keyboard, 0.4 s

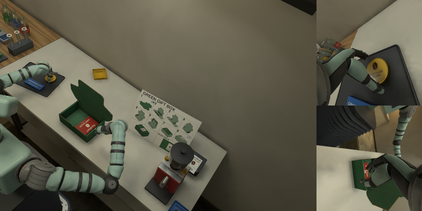R -73 1295 795, 6 93 36, -100 3 8, 30, tips 12 18 104, 18 61 106, 4 61 105. L -508 1417 1293, 0 100 0, 16 0 -99, 81, tips 12 16 101, 18 -94 102, 4 -95 103. Base. Camera 2316, 15 77 62, 98 -19 0

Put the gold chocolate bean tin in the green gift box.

L> f19
